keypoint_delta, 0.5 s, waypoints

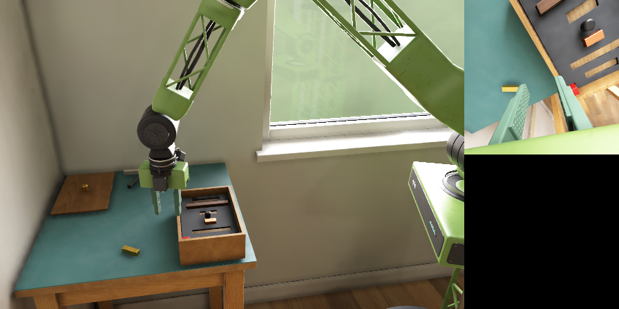R -165 574 803, 1 100 0, 99 -1 -11, 42. Base. Camera 681, 0 45 89, 100 0 0

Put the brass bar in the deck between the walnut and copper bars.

R409544473487499519507500483 B500500500
